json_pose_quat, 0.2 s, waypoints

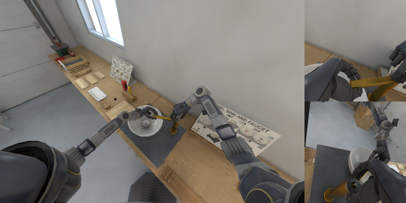R 500 -118 1069, 0 0 -100, -35 94 0, 39, tips 15 19 124, 24 73 125, 7 74 125, -10 40 66, -21 39 59. L 512 39 1047, -6 -81 -58, -100 8 0, 17, tips 15 -31 125, 24 -63 125, 6 -63 125, -10 -43 56, -22 -42 50. Base. Camera 111 10 1680, 65 8 -76, 13 -99 0
{"right": {"position": [0.500, -0.118, 1.069], "rotation": [0.002, 0.175, -0.985, -0.001], "gripper": 0.039, "thumb": [0.015, 0.019, 0.124], "index": [0.024, 0.073, 0.125], "middle": [0.007, 0.074, 0.125], "ring": [-0.010, 0.040, 0.066], "little": [-0.021, 0.039, 0.059]}, "left": {"position": [0.512, 0.039, 1.047], "rotation": [0.336, 0.604, -0.652, 0.311], "gripper": 0.017, "thumb": [0.015, -0.031, 0.125], "index": [0.024, -0.063, 0.125], "middle": [0.006, -0.063, 0.125], "ring": [-0.010, -0.043, 0.056], "little": [-0.022, -0.042, 0.050]}, "base": [0.000, 0.000, 0.000]}

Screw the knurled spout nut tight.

{"right": {"position": [0.500, -0.119, 1.069], "rotation": [0.002, 0.167, -0.986, -0.001], "gripper": 0.022, "thumb": [0.015, 0.023, 0.124], "index": [0.024, 0.070, 0.125], "middle": [0.007, 0.072, 0.125], "ring": [-0.010, 0.040, 0.065]}, "left": {"position": [0.513, 0.038, 1.046], "rotation": [0.337, 0.604, -0.652, 0.311], "gripper": 0.003, "thumb": [0.018, -0.045, 0.121], "index": [0.023, -0.056, 0.123], "middle": [0.006, -0.056, 0.123], "ring": [-0.010, -0.043, 0.055], "little": [-0.021, -0.041, 0.051]}}
